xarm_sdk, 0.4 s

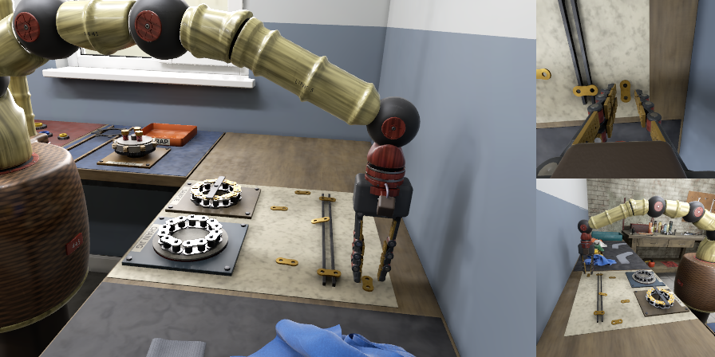R 857 -77 836, 0 0 -100, 100 -1 0, 32. Base. Camera 749 -735 1261, -13 92 -37, 99 15 4
arm.set_servo_cartesian([856.9, -76.7, 836.4, -179.9, -0.2, 89.6])
arm.set_gripper_position(203)
base.move(0.0, 0.0, 0.0)

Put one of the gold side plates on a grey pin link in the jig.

arm.set_servo_cartesian([856.7, -75.1, 818.5, -179.8, -0.2, 89.6])
base.move(-0.1, 0.0, 0.0)
